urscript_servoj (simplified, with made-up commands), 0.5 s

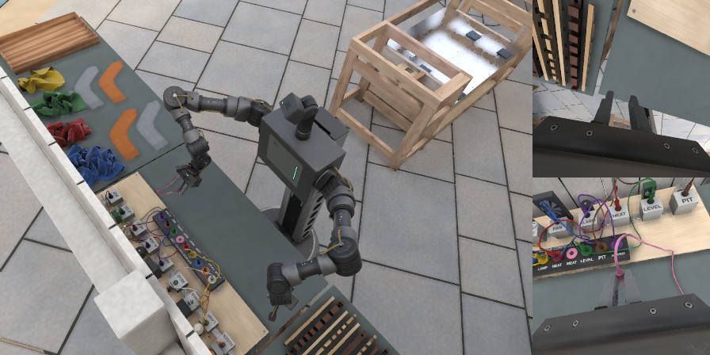R joints 104 42 -123 134 -62 -46 -9, 511 -273 157, 61 2 -79, 7 -100 3, 12. L joints 124 42 -139 91 -80 39 -45, 465 429 243, -33 -6 -94, 17 -99 0, 27. Torso joints 776. Base. Camera 923 640 1745, -41 -38 -83, -77 63 9
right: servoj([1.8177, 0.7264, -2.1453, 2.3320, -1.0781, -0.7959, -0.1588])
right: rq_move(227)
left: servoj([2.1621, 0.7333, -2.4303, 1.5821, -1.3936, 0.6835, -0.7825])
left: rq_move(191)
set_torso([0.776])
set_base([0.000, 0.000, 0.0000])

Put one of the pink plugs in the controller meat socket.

right: servoj([1.6307, 0.2189, -2.1959, 1.9793, -1.1960, -1.2220, 0.2366])
right: rq_move(254)
left: servoj([2.1621, 0.7329, -2.4288, 1.5842, -1.3935, 0.6837, -0.7793])
